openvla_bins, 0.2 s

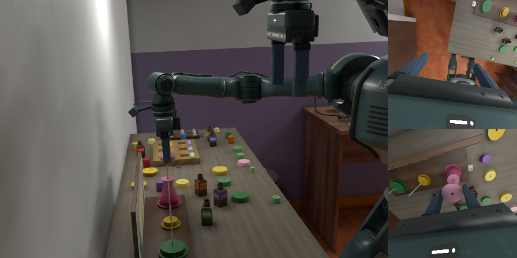R -78 76 1162, 6 96 27, -8 -26 96, 48. L 163 -80 697, 4 96 27, -9 -27 96, 110. Base. Camera 554, -4 -96 -27

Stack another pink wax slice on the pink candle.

126 134 132 128 128 128 106 128 128 128 128 128 128 255 128 128 128
